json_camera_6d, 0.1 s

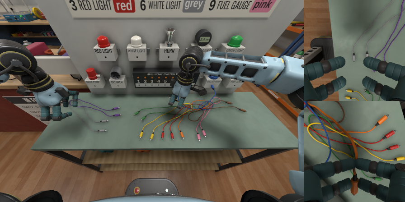R 125 11 496, -2 66 75, -50 64 -58, 0, tips 19 -5 108, 19 7 108, -19 12 108, -19 -11 107. L -326 44 404, 0 67 75, -1 -75 67, 25, tips 19 20 109, 19 -21 109, -19 -21 109, -19 21 109. Base. Head 0 48. Camera 503, 0 -67 -75
{"right": {"position": [0.125, 0.011, 0.496], "rotation": [0.865, 0.386, -0.320, -0.501, 0.644, -0.578], "gripper": 0.000, "thumb": [0.019, -0.005, 0.108], "index": [0.019, 0.007, 0.108], "middle": [-0.019, 0.012, 0.108], "ring": [-0.019, -0.011, 0.107]}, "left": {"position": [-0.326, 0.044, 0.404], "rotation": [-1.000, 0.007, -0.002, -0.006, -0.745, 0.667], "gripper": 0.025, "thumb": [0.019, 0.020, 0.109], "index": [0.019, -0.021, 0.109], "middle": [-0.019, -0.021, 0.109], "ring": [-0.019, 0.021, 0.109]}, "base": [0.000, 0.000, 0.000], "head": [-0.001, 0.838]}

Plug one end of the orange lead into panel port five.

{"right": {"position": [0.094, -0.007, 0.507], "rotation": [0.468, 0.678, -0.567, -0.884, 0.348, -0.314], "gripper": 0.000, "thumb": [0.019, 0.003, 0.102], "index": [0.019, -0.004, 0.099], "middle": [-0.019, 0.001, 0.100], "ring": [-0.019, 0.000, 0.099]}, "left": {"position": [-0.327, 0.044, 0.404], "rotation": [-1.000, 0.008, -0.001, -0.006, -0.746, 0.666], "gripper": 0.025, "thumb": [0.019, 0.020, 0.109], "index": [0.019, -0.020, 0.109], "middle": [-0.019, -0.020, 0.109], "ring": [-0.019, 0.020, 0.109]}, "base": [0.000, 0.000, 0.000], "head": [-0.003, 0.837]}
